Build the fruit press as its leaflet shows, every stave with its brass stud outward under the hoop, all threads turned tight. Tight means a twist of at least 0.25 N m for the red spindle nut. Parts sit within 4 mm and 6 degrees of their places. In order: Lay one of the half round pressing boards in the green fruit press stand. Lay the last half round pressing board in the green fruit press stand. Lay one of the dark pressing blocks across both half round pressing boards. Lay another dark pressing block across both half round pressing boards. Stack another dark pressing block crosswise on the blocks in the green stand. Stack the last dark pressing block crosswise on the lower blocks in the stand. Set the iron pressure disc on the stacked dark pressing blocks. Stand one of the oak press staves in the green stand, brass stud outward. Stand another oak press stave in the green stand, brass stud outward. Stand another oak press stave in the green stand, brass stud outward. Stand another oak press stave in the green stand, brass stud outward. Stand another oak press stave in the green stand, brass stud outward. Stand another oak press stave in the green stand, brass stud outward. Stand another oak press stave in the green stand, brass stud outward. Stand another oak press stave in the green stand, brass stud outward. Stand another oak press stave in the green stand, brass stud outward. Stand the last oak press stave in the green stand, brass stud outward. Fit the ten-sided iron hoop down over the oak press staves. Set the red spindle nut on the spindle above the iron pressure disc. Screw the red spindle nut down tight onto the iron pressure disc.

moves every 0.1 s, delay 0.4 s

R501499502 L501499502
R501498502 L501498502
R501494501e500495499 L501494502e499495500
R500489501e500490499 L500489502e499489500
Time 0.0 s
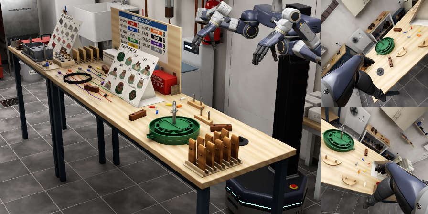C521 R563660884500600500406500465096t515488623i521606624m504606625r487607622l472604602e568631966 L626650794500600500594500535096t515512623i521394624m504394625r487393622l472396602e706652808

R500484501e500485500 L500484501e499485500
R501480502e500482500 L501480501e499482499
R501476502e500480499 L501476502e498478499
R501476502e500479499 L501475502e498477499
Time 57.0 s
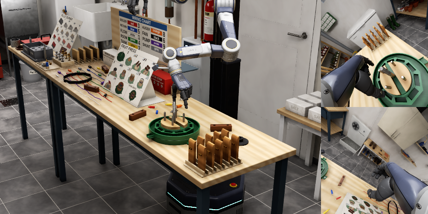C521 R475604861500600500416500446041t515519624i524575625m506575625r490540566l479539560e463575942 L525696781500600500447500585059t515504624i515403626m506457574r490460565l478461559e588642816

L489499513500529499500e512494498
L489503514500529499500e513495499
L488505514500529499500e513496500
L488507514500529499500e513496500
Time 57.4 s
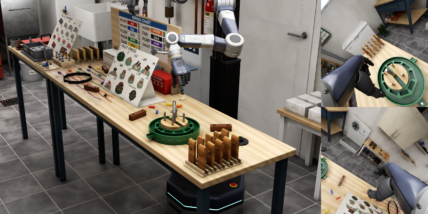C521 R475604861500600500416500446041t515519624i524575625m506575625r490540566l479539560e463575942 L522681784502600501471500596059t515504624i515403626m506457574r490460566l478461560e592636812

L489508514499529499500e513495500
L489508514499529499500e512494499
L489509514500529499500e510493499
L489510514500529499500e509492498
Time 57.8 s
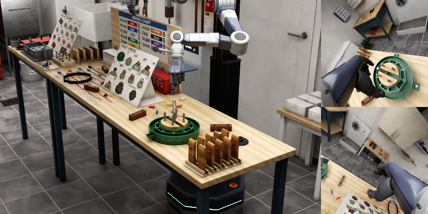C521 R475604861500600500416500446041t515519624i524575625m506575625r490540566l479539560e463575942 L517682790504600499515500599059t515504624i515403626m506457575r490460566l478461560e598633812

L488511514499530500500t500497500i500502500m500500499e506491497
L488511514499529500500t500492501i500507501m500500498r500499498l501500498e502490496
L487512516499529500500t500498500i500501500m500499500r500499500l501500500e498488494
L486512517499529500500t500501500m500500501r500500501e493485492
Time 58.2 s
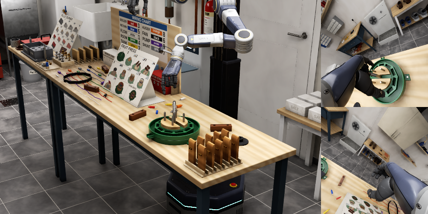C521 R475604861500600500416500446041t515519624i524575625m506575625r490540566l479539560e463575942 L512686795506600496557500582059t515504624i515403626m506457575r490460566l478461560e603631811

L486513517498529500500t500501500i500499500m500500501r500500501
L485514518498529500500t500494501i500505501m500500498r500500499l500500499
L483515520498530500500t500497500i500503500m501500500r500501500l500501500
L482516522498530500500i500501499m500500501r500500501
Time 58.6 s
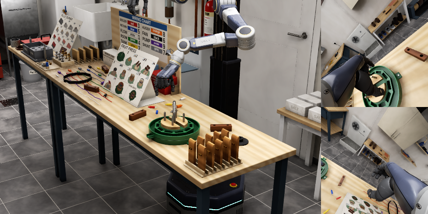C521 R475604861500600500416500446041t515519624i524575625m506575625r490540566l479539560e463575942 L506691801504600492588500548052t515499625i515407626m506457573r490459565l479461559e604626810

L480518523498528500500t500500499m500500501r500500501l500500501
L478519524497527501500t500498499i500502499
L476521527497527502500t500491500i500510500
L473524531497526502500t500497500i500504500
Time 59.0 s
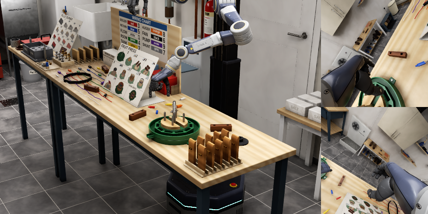C521 R475604861500600500416500446041t515519624i524575625m506575625r490540566l479539560e463575942 L499698809500599488600500505049t515497625i515409627m506456573r490460565l479461559e597618805

L473526533497525502500i500502500
L476526531497523502500t500493500i500505500e473537520
L481523525498519502500t500489500i500509500
L487517516498512501500t500498500i500503500
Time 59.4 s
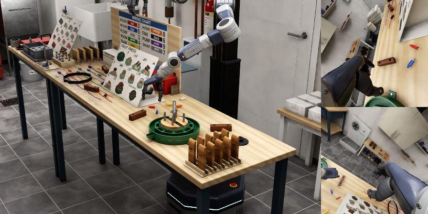C521 R475604861500600500416500446041t515519624i524575625m506575625r490540566l479539560e463575942 L488707819494599486593500463044t515494624i515413625m506457574r490460566l479461560e581617804

L494512508499506501500t500501500i500501500
L499505503t500498500i500503500
L501500501t500497500
Lt500496500i500503500
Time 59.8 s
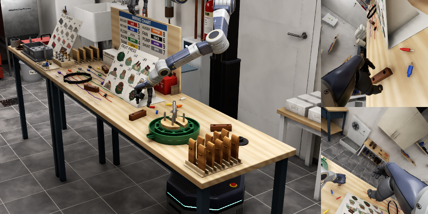C521 R475604861500600500416500446041t515519624i524575625m506575625r490540566l479539560e463575942 L477719831487598485575501434033t515486625i515420625m506456574r490460566l479461560e570633812

Lt500496499i500504499r500500499l500500499
Li500504500
Lt500503500i501497501m500500506
Lt500515502i503484502m499491528
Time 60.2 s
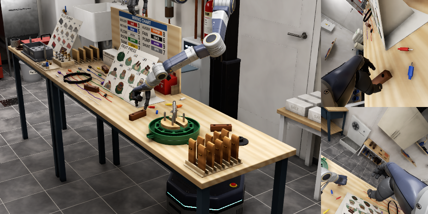C521 R475604861500600500416500446041t515519624i524575625m506575625r490540566l479539560e463575942 L475722833485598485572501430030t515484625i515423625m506456574r490460566l479461560e568636815

Lt500521501i506474500m497466546
Lt500521499i506476498m500444540r500500501
Lt500514498i505485497m501448519l500500501
Lt500511498m502475503
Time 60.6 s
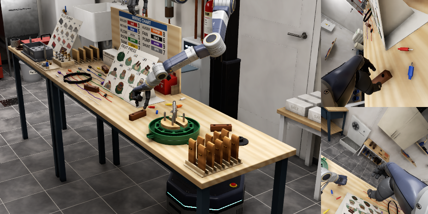C521 R475604861500600500416500446041t515519624i524575625m506575625r490540566l479539560e463575942 L475722833485598485572501431025t515482624i515426626m506457576r490460566l479461559e568636815

Lm501489500
hold
hold
Lt500494501i500511501m500508499
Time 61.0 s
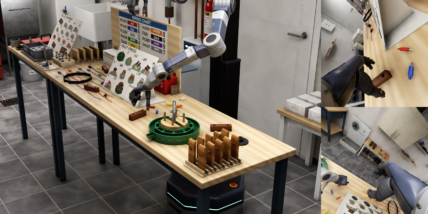C521 R475604861500600500416500446041t515519624i524575625m506575625r490540566l479539560e463575942 L475722833485598485572501431090t515506624i522397625m505405626r490460566l479461559e568636815

Lt500488501i500516501m500512499
Lt500485501i500514501m500511500
Lt500487500i500513500m500513500
Lt500488500i500512500m500512500
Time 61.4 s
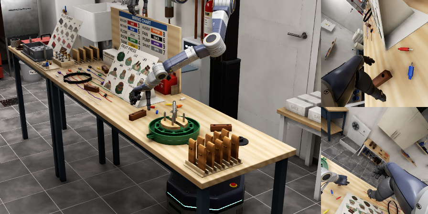C521 R475604861500600500416500446041t515519624i524575625m506575625r490540566l479539560e463575942 L475722833485598485572501431096t515512623i523395624m506394626r490460566l478461560e568636815

Lt500487500i500512500m500512500
Lt500489500i500505500m500511500
Lt500497500i500503500m500505500
Lt500498500m500504500
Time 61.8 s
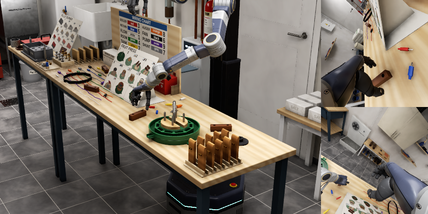C521 R475604861500600500416500446041t515519624i524575625m506575625r490540566l479539560e463575942 L475722833485598485572501431070t515496624i523413625m506409625r490460566l478461560e568636815

Li500502500m500501500r500500499l501500499
Lt500499500i500501500m500501500l501500500
Lt500498500i500501500m500501500
Lt500493499i500503499m500504499r500500499l500500499
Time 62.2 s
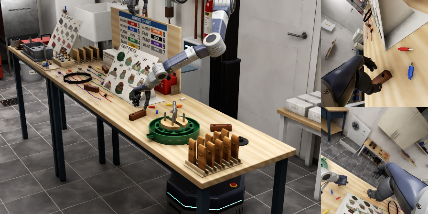C521 R475604861500600500416500446041t515519624i524575625m506575625r490540566l479539560e463575942 L475722833485598485572501431046t515484624i523424625m506423625r490460566l478461560e568636815

Lt500499500i500499500m500501500r500500501l499500500
Li500499500m500499500r500500501l500500501
Ll500500501
Lt500501500
L501501501
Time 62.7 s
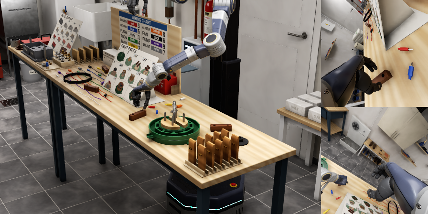C521 R475604861500600500416500446041t515519624i524575625m506575625r490540566l479539560e463575942 L475722833485598485572501431038t515480624i523427625m506426625r490460565l479461559e568636815

L501506501
L501511501
L501515501500501499500
L501516501
L501513501
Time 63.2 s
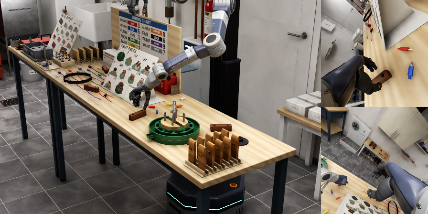C521 R475604861500600500416500446041t515519624i524575625m506575625r490540566l479539560e463575942 L475723833485598485572501431042t515482624i523425625m506424625r490460566l479461560e568636815

L501508501
hold
L501500501
Lt500497500i500502500m500502500
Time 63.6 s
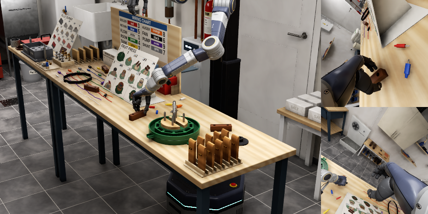C521 R475604861500600500416500446041t515519624i524575625m506575625r490540566l479539560e463575942 L476729833486598486571500430042t515482624i523425625m506424625r490460566l479461560e567641819

Lt500489500i500510500m500510500
Lt500488500i500511500m500511500
Lt500489500i500511500m500512500
Lt500496499i500502500m500502500r500500499l500500499
Lt501486495i499505498m500504497r500500497l501500497
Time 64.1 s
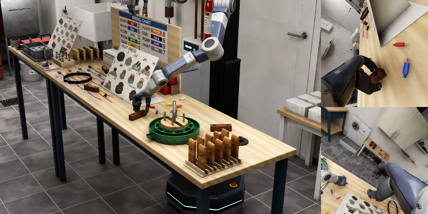C521 R475604861500600500416500446041t515519624i524575625m506575625r490540566l479539560e463575942 L476731833486598486571500430041t515481624i523426625m506425625r490460566l479461560e567643820

Lt502477491i499509496m500508495
Lt503477491i499511496m500510495r500500497l501499497
Lt502477492i498513496m499512495r500500497l501500497
Lt502478493r500500497l500500498
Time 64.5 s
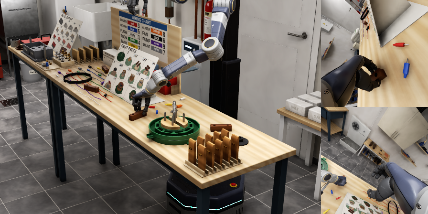C521 R475604861500600500416500446041t515519624i524575625m506575625r490540566l479539560e463575942 L476731833486598486571500430023t515473625i524435626m506435626r490460566l478461560e567643820

R501499502 Lm499512496r500500497l500500498
Lr500500497l500500498
hold
Lt503477492r500499498l500499498
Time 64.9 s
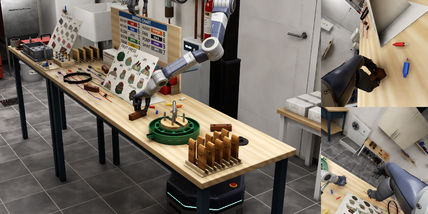C521 R475604861500600500416500446041t515519624i524575625m506575625r490540566l479539560e463575942 L476731833486598486571500430021t515470623i524434625m507434625r490460562l479460556e567643820

hold
hold
L502492500r499499499l500499499e500493495
L504484498e503488490
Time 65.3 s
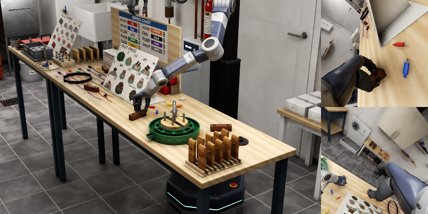C521 R475604861500600500416500446041t515519624i524575625m506575625r490540566l479539560e463575942 L476731833486598486571500430021t515470624i523435625m506435625r491460558l479460552e567643820

L511478489500501500500e513487487
L521475479500503500500t502477492r500499499l500499499e523488486
L529474471500504500500e530489487
L533475467500505500500e530489489
L534477466500505500500e530490492
